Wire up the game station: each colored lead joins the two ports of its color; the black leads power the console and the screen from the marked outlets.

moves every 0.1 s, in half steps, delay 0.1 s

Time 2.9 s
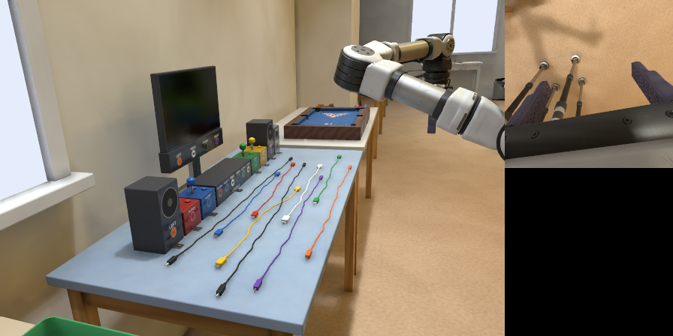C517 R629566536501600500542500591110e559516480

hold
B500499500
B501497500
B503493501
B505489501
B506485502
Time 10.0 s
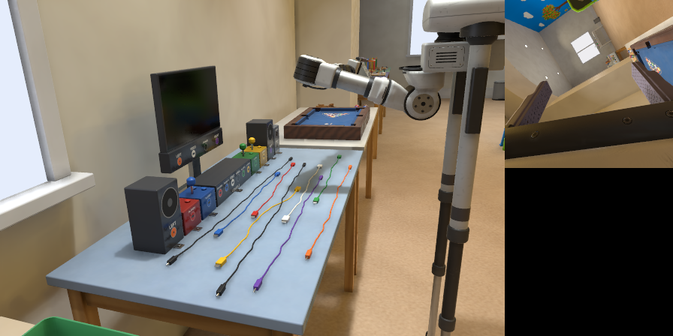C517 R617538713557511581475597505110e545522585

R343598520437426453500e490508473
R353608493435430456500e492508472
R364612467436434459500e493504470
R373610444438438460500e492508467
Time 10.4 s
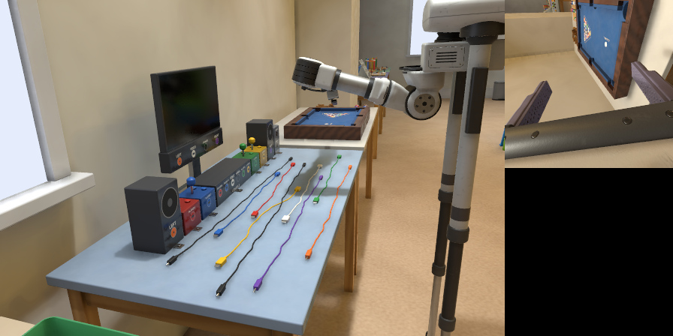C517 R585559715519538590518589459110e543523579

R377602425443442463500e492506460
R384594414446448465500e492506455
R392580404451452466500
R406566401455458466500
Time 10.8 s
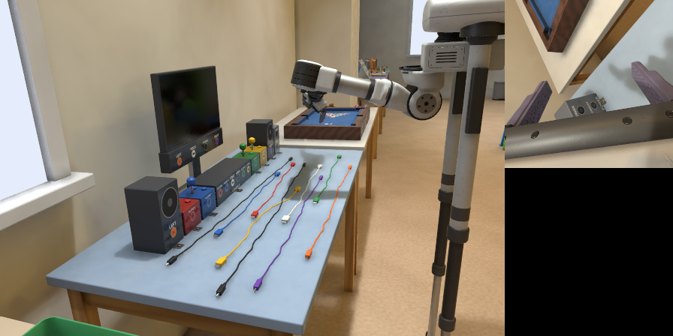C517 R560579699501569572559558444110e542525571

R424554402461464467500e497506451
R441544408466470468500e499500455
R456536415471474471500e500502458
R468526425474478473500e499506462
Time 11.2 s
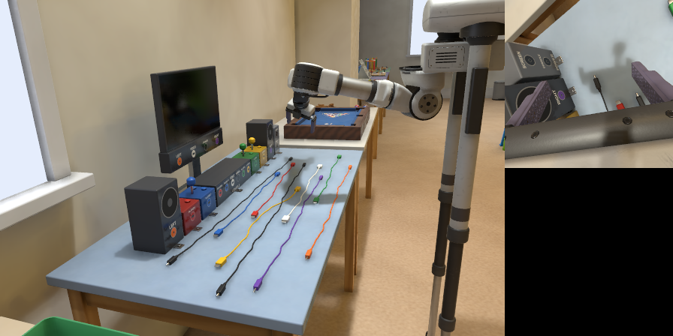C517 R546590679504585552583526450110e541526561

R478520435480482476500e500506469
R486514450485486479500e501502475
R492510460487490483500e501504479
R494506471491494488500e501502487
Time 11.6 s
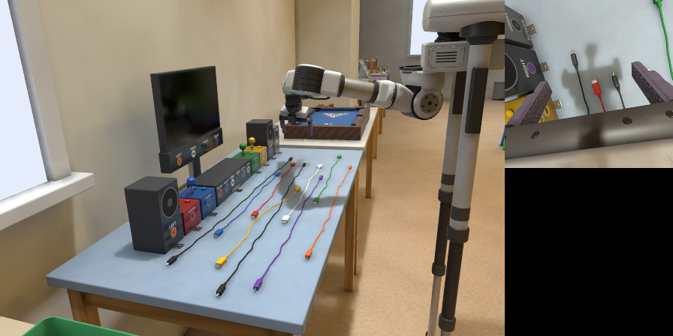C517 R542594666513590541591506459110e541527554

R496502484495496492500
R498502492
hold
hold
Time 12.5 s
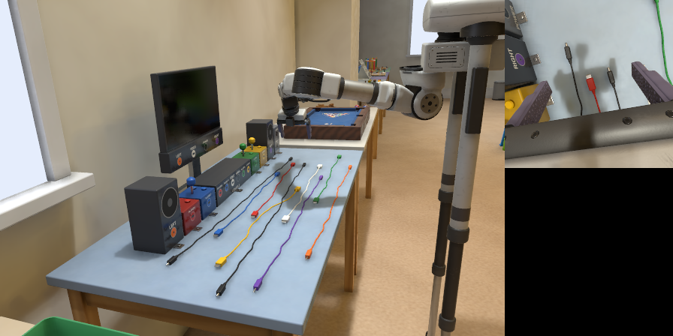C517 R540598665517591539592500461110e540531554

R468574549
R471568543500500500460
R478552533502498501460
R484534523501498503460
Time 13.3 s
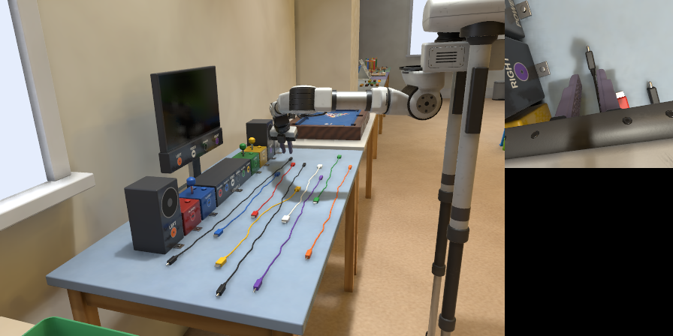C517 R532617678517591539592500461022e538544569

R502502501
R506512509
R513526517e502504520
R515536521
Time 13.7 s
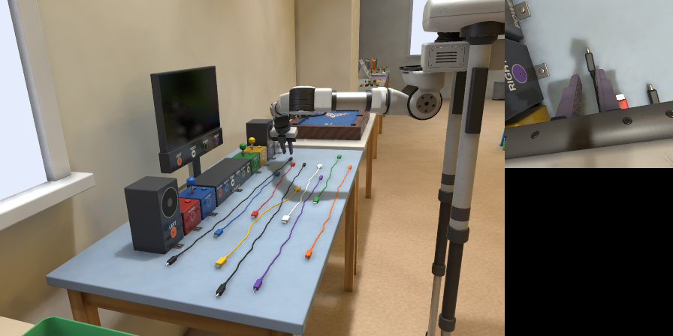C517 R533618679517591539592500461022e538545569

R514536520
R511532516
R507524511
R503512507
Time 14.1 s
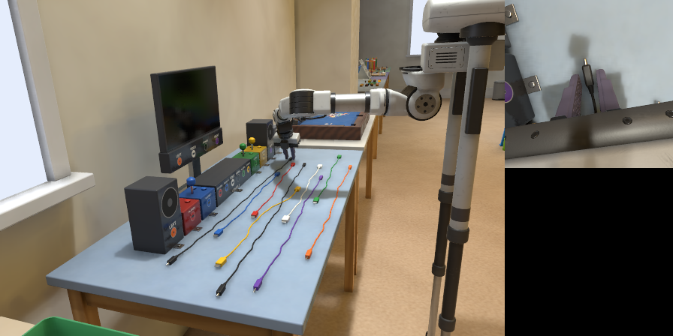C517 R535626683517591539592500461022e539548574

R501504503
hold
R500500500500500500479
hold
hold
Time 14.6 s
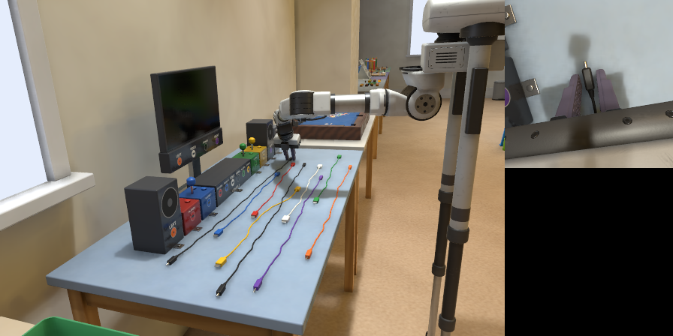C517 R535627683517591539592500461022e539549575

hold
R500498500
R501486503500498500500
R500474507500492500500
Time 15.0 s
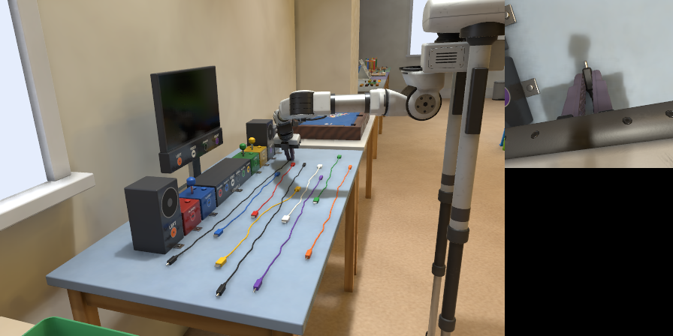C517 R535627683517591539592500461011e539549575

R499468509500482500500
R499470509500474500500e503458499
R501470510500466500500
R502468513500462500500
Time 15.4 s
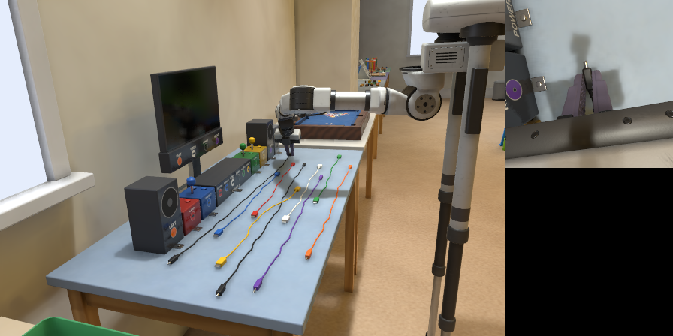C517 R535621685512591540596500472011e539543575

R503468518500460500500
R504470521500458500500
R506474525500458500500e515450530
R505478526500458500500e518452536
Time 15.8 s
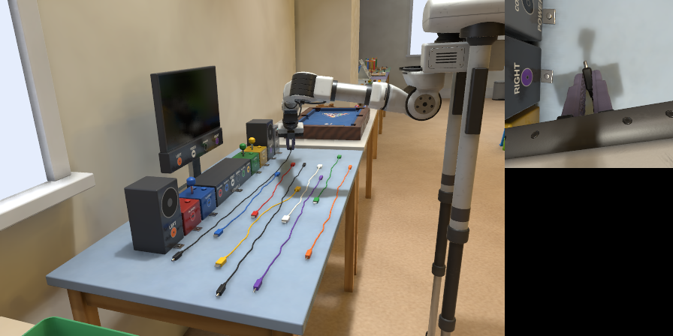C517 R536614688500591542600500500011e541534578

R507482530500460500500e521458543
R509488531500460500500
R508492533500458500500
R509494536500458500500
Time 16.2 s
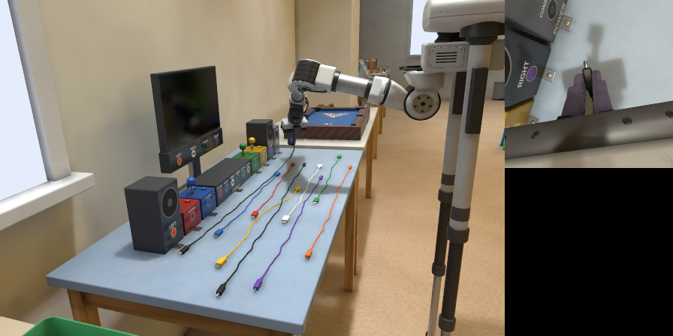C517 R537611694488591540596500529011e545525586

R509498536500458500500e516506547
R507502535500458500500e514518546
R503506534502458501500e518516551
R501510533502460501500e523510554
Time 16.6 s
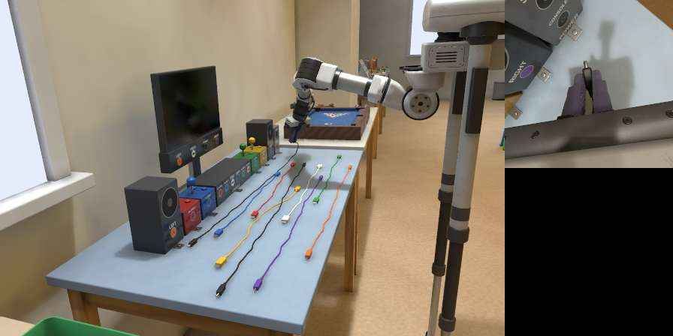C517 R539610701476591535583500556011e549526597

R497512531500460500500e525514555
R491516530500460500500e528516554
R486520524500458500500
R481522519500460500500
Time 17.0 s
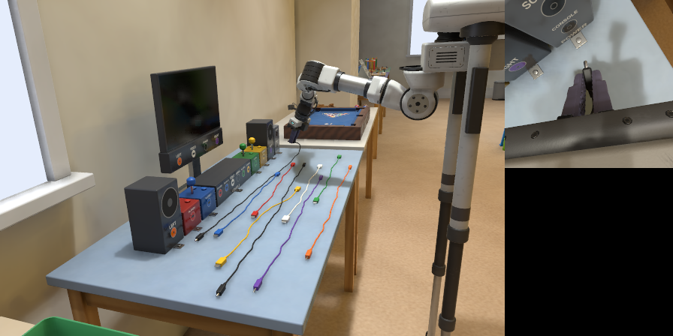C517 R538613708467591526563500578011e554529608

R480520514500464500500
R482520510500468500500
R487514506502476501500
R492510502502484501500
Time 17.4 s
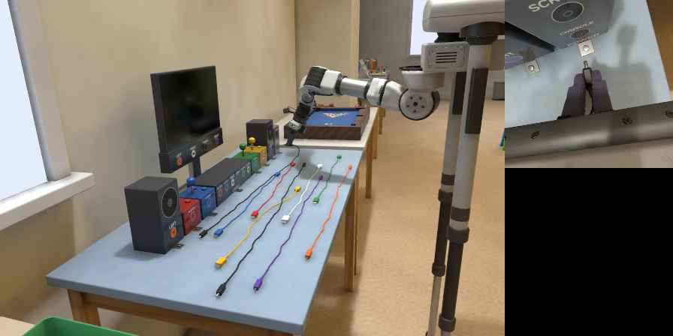C517 R534617711461591517540500591011e558534616

R495502501500492500500
hold
hold
hold
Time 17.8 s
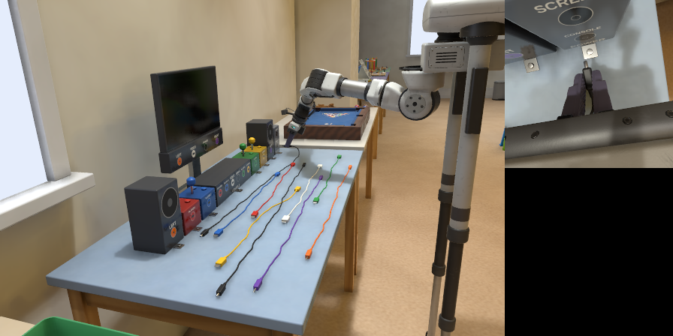C517 R533618712460591514533500594011e559536618

R490500508
R480498514
R476498516e511508513
R477498514502500501500
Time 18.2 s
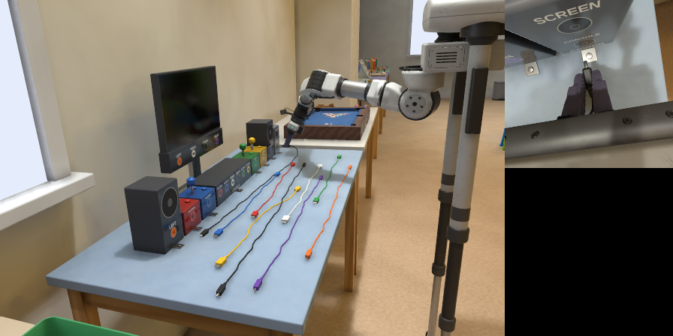C517 R531618713460591514533500594011e560537619

R481496512
R483500509
R484500507
R485500505
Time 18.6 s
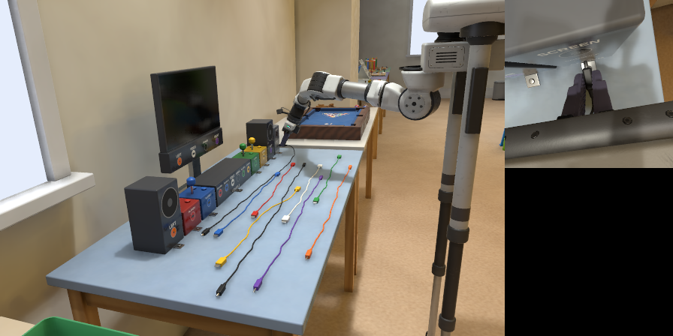C517 R527618715460590514533500594011e562539621

R480500506501500503500
R476502509502500504500
R476500509504500505500
R476500509
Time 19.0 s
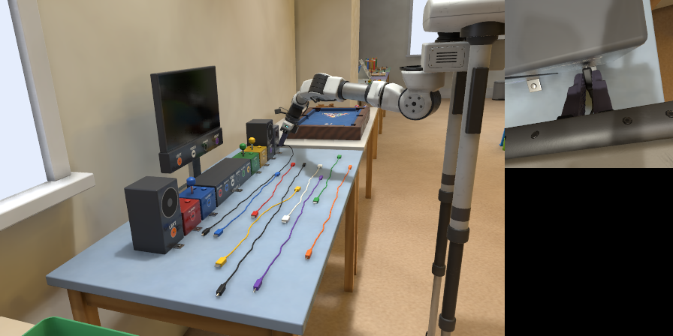C517 R525618716460591514533501594011e563541622

hold
hold
R484500507
R491500504502500504500
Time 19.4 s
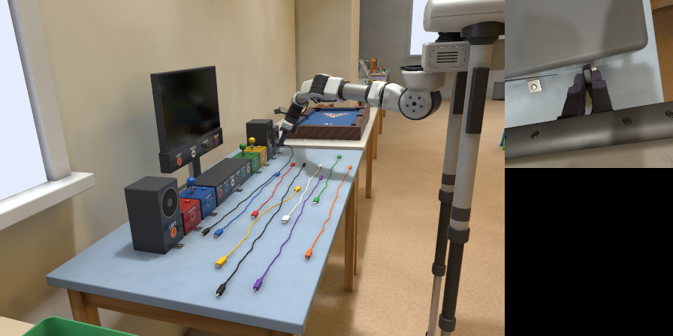C517 R525618716460591513533501594011e563541623

R497500501502500501500
R503502499
hold
hold
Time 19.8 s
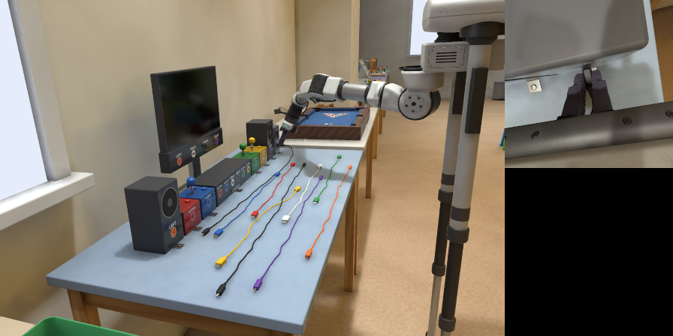C517 R525618716460590514533500594011e562541622

R501500498498500499512
hold
hold
hold
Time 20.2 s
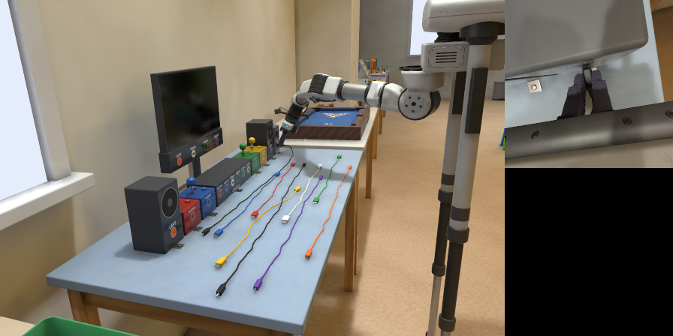C517 R525618716460590514533500594013e562541622

R502498501
R509486496e499482495
R517472487e493464481
R515460464500494500500e481450465
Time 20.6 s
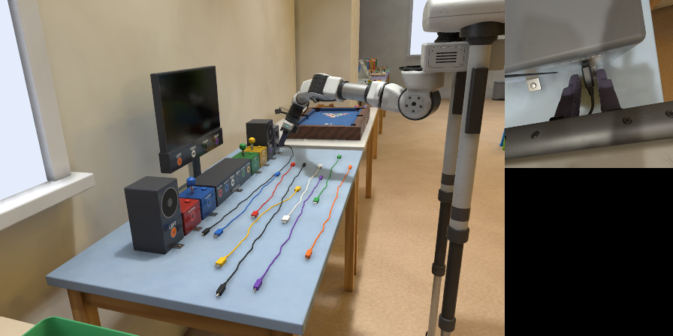C517 R526617716460591514533500594023e562539622

R510458441501488498500e472444450
R494466417501484498500e463444433
R481480400500482500500e462450423
R470490391500480500500e457468416
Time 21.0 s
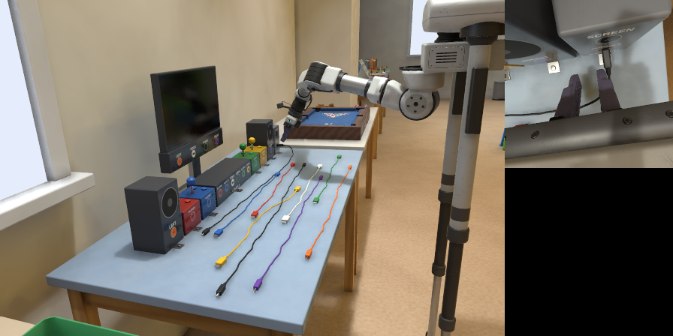C517 R528609705459591512526499596023e557528612

R464498389498478499500e458486411
R461500390499478497500e462490412
R460500392500480500500e463502410
R462500393500480500500e469502409
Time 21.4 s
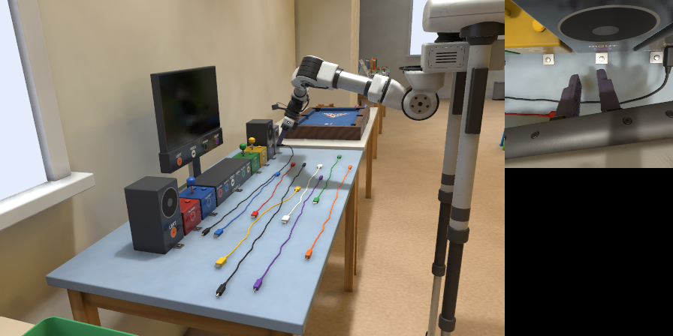C517 R521608682458591506512499599023e548523594

R462502393500480500500e479492415
R462500393500478500500e483496415
R463498391500478500500e484506411
R463500391498480499500e490504412
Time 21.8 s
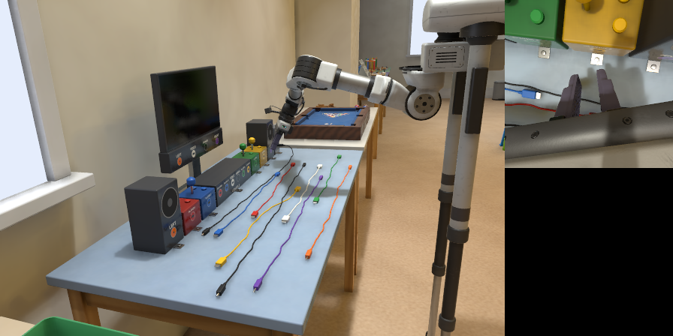C517 R513607660457590500497499600023e543523576

R462500393498480499500e499492417
R464500394500480500500
R462500393500478500500e501512409
R462500393500480500500
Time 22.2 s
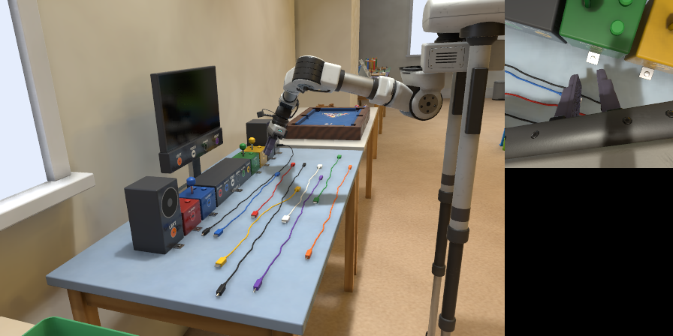C517 R506607638458591494483499599023e542522558

R462500393500480500500
R462498393500480500500e517494426
R462500393500478500500e521490431
R462500393500478500500e523490435
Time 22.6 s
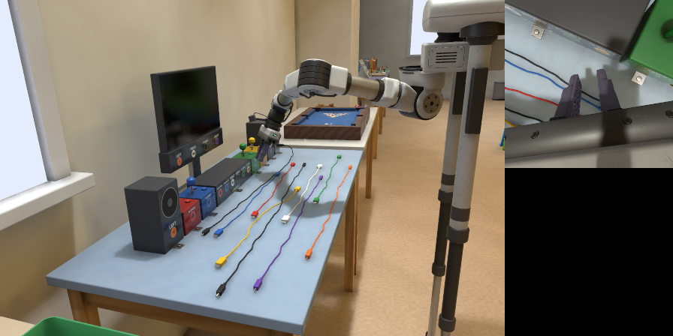C517 R498607615459591488469498595023e544524540

R464500394500480500500e524494437
R464498394500480500500e526496438
R462500393500480500500e525498443
R462500393500480500500e526496450
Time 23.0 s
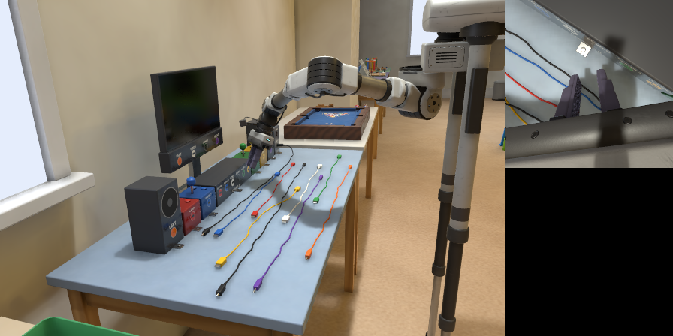C517 R490607593461591483455498589023e549523527

R463500391500480500500e527498451
R465498392500478500500e525502454
R462498393500478500500e523506458
R462498393499480502500e522504464
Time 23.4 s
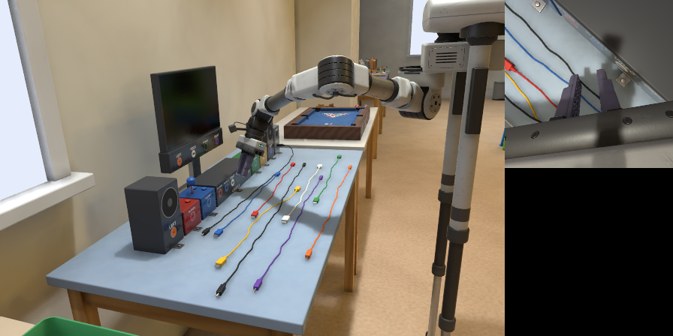C517 R483607571465591478442498582023e554523516

R462500393499480502500e520508467
R464498394500480500500e519510469
R464500394500480500500e516510474
R464502394502480501500e513512478
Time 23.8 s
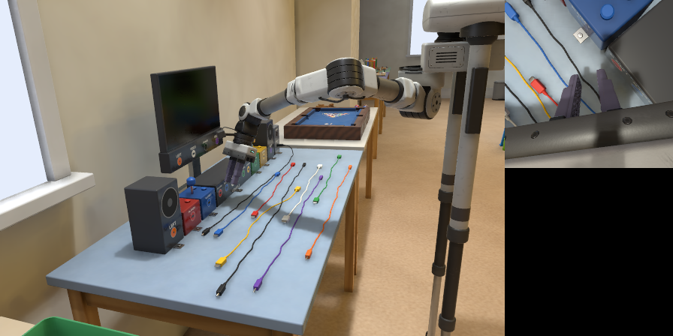C517 R475607549468591473431497572023e559524509

R462504393501480503500e509516482
R463510391499480502500e504522486
R464518397500480500500e498528492
R469528411500482500500e493536496
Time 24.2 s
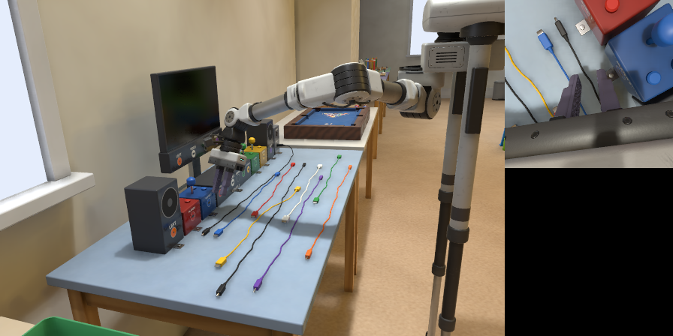C517 R467608526472591469421497561023e561528505

R475532426499484502500e491536499
R482530449499488502500e492528502
R488522469500492500500e495516504
R494512487e495510504
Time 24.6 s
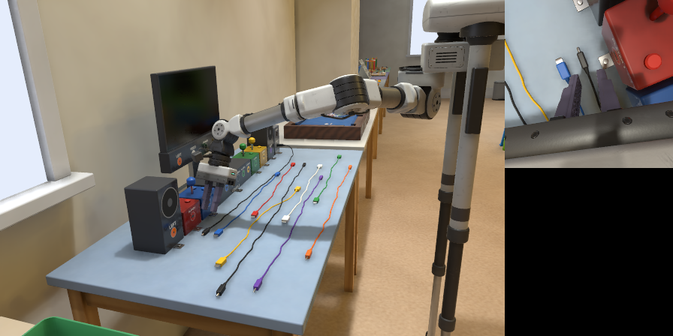C517 R462614510476591466415497552023e559535505

hold
hold
hold
R500506496501494503500
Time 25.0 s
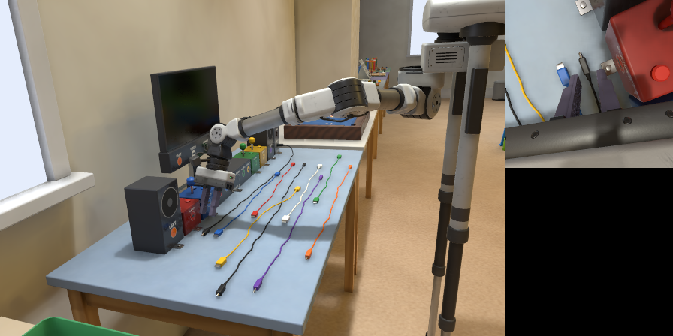C517 R461615509476591465414497551023e558536505

R500516493501490505500
R500524488503486507500
R498526487505484508500
R496530484503484507500
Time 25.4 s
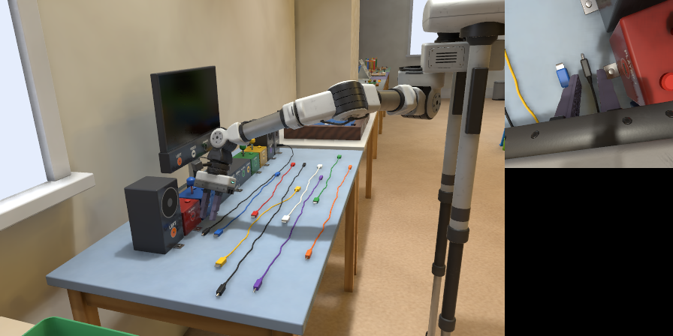C517 R461619507476590465410493544023e558538505

R493534484501488505500
R494532487501494503500
R495524490
hold
